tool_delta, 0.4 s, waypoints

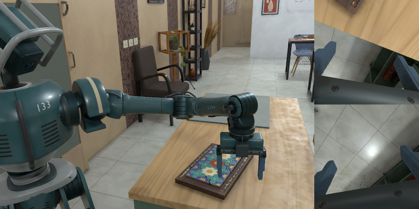R -477 230 275, 0 100 0, 86 0 52, 110. L 215 452 670, 1 100 -1, 98 -1 -20, 100. Base. Camera 1384, -2 32 95, 100 5 0

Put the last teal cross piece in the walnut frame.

R499500500 L500500500 B499493494
